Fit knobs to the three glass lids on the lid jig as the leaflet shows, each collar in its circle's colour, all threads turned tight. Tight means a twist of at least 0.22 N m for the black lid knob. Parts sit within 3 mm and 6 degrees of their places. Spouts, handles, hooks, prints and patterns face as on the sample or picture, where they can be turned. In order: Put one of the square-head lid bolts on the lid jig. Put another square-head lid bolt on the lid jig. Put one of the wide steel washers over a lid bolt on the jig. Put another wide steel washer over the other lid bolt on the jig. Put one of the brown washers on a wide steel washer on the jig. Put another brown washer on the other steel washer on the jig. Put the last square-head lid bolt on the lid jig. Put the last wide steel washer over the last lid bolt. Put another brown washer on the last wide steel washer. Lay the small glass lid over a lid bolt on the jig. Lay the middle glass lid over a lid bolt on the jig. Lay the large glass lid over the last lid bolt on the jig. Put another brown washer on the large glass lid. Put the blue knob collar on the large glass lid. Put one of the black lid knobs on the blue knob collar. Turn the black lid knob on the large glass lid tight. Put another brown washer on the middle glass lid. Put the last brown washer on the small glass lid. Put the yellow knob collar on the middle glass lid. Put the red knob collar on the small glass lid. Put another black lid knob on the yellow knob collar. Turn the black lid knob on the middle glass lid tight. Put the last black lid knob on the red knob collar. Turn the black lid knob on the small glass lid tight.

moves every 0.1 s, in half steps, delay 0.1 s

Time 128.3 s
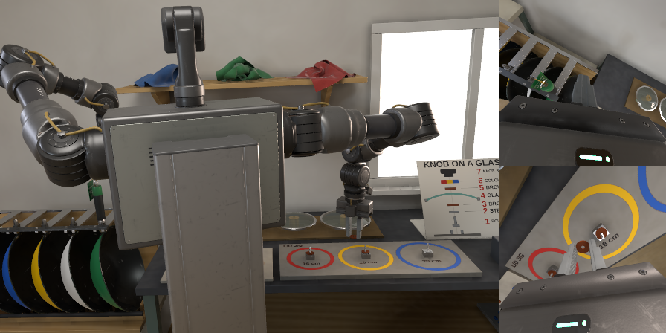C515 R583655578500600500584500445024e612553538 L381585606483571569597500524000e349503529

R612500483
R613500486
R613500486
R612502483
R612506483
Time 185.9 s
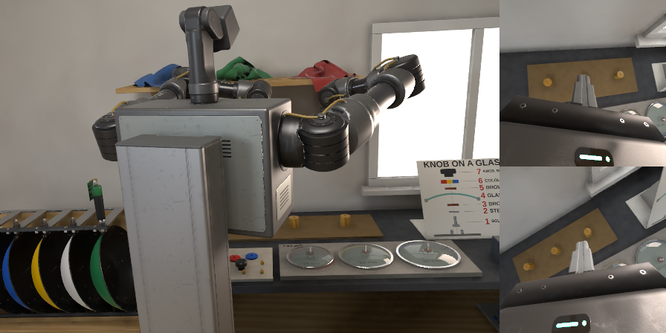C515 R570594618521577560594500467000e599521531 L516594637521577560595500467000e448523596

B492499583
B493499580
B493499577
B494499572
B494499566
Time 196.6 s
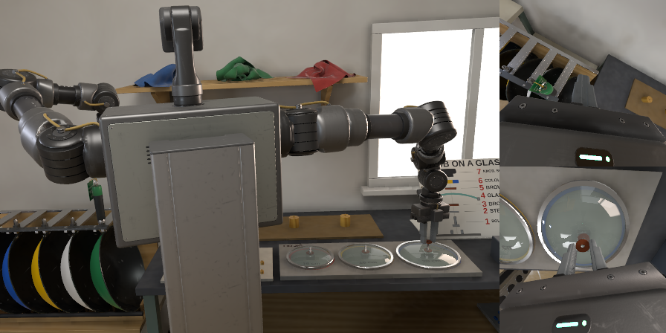C515 R639659569500600499598501521025e617552525 L380585608482571568597500525000e341517534

R500510500
R498510499
R498510499
R500510500
R500512500
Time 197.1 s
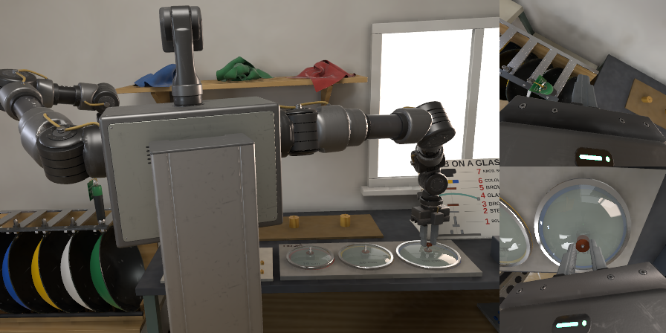C515 R639661569500600499598501521025e616552526 L380585608482571568597500525000e341517534

R500510500
R500510500
R500510500
R500508500
hold
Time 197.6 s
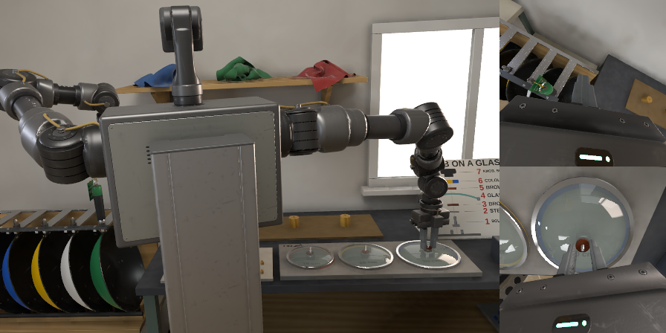C515 R639664569500600499598501521025e616553528 L380585608482571568597500525000e341517534

hold
hold
R498500499500500500530
hold
hold
hold
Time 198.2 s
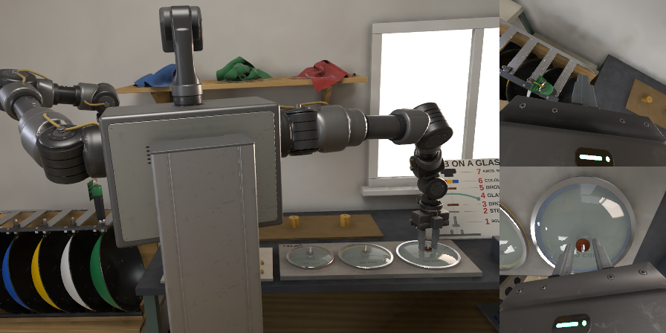C515 R639664569500600499598501521050e616553528 L380585608482571568597500525000e341517534

hold
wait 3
R500496500
R500492500
R500484500
R500478500
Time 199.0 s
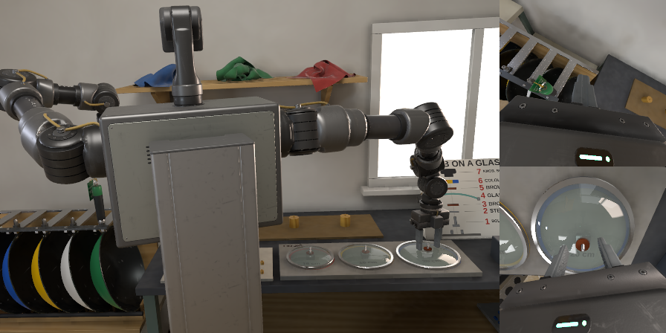C515 R639663569500600499598501521055e616553527 L380585608482571568597500525000e341517534

R493472500
R481472500500502500500
R461474503500504500500
R443478506500508500500
R422484509500510500500
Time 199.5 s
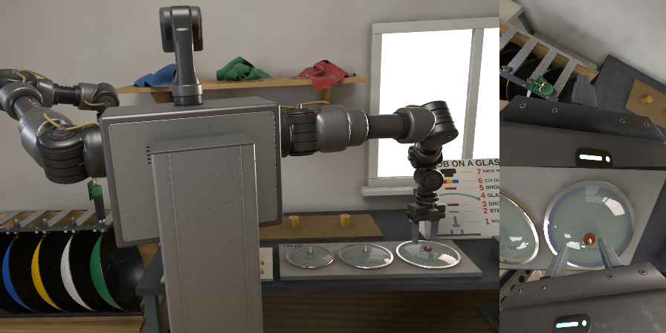C515 R634657569500600500598500519055e617551523 L380585608482571568597500525000e341517534

R406492509500512500500
R393498508500512500500
R384500510500512500500
R383500509499514502500
R384500510499514502500
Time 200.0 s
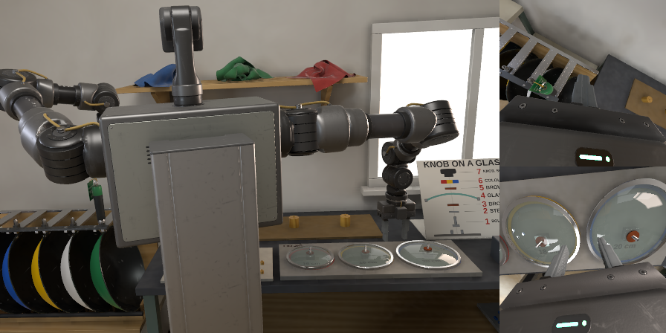C515 R609656572500600500600500509055e618551522 L380585608482571568597500525000e341517534

R383500512499514502500
R383500512500514500500
R382500511500514500500
R383500509500514500500
R384500510500514500500e463504578
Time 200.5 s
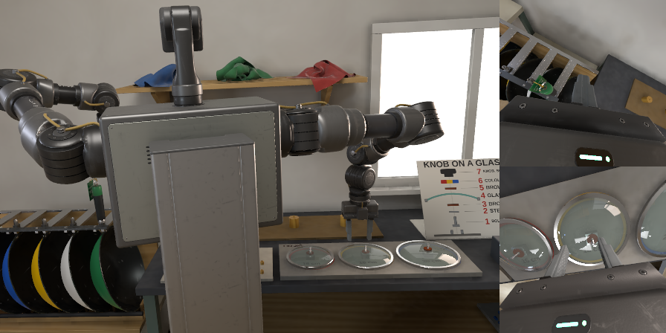C515 R580656575500600500600500497055e614552534 L380585608482571568597500525000e341517534

R386498511499514502500
R385498513499514502500
R384500510500514500500
R383500509500514500500
R384500510500514500500
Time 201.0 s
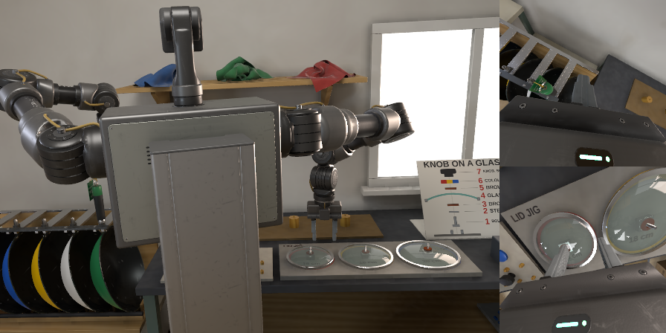C515 R552656578500600500599500485055e601555555 L380585608482571568597500525000e341517534

R383500509499514502500
R384500510500514500500e405508581
R383498512500514500500
R383500512500514500500
R383504509500514500500
